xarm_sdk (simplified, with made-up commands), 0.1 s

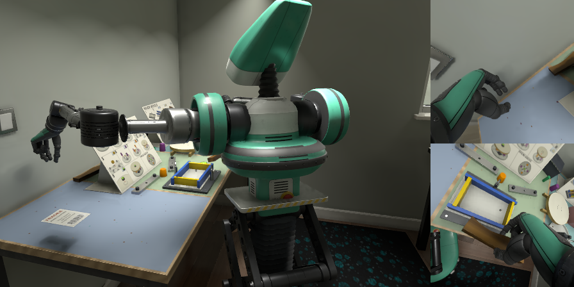R 391 84 133, -23 -28 -93, 62 70 -36, 18, tips 14 24 124, 16 69 125, 6 45 63, -10 43 56, -22 42 51. L 347 750 172, 0 1 -100, -57 -82 -1, 22, tips 15 -28 125, 23 -66 126, 6 -66 125, -10 -40 66, -21 -39 60. Base. Camera -813 402 546, 93 -23 -29, -24 -97 0
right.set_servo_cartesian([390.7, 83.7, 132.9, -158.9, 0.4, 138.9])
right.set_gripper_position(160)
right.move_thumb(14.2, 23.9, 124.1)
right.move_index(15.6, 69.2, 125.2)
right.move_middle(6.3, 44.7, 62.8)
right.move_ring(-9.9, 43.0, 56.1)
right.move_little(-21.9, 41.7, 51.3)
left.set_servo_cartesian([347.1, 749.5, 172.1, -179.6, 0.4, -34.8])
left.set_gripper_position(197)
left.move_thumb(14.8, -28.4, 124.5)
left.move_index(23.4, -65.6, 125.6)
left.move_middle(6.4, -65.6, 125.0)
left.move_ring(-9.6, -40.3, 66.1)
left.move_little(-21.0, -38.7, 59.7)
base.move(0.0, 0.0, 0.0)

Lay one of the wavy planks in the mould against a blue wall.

right.set_servo_cartesian([387.3, 148.3, 128.5, -157.4, 0.2, 147.4])
right.set_gripper_position(24)
right.move_thumb(15.1, 41.0, 119.4)
right.move_index(17.7, 52.3, 120.2)
right.move_middle(6.3, 44.7, 62.7)
right.move_ring(-10.0, 42.5, 55.7)
right.move_little(-21.2, 41.0, 51.3)
left.set_servo_cartesian([346.7, 749.6, 172.1, -179.6, 0.3, -34.8])
left.set_gripper_position(201)
left.move_thumb(14.8, -28.5, 124.5)
left.move_index(23.3, -65.6, 125.7)
left.move_middle(6.4, -65.7, 124.9)
left.move_ring(-9.7, -40.2, 65.4)
left.move_little(-20.7, -38.6, 59.7)
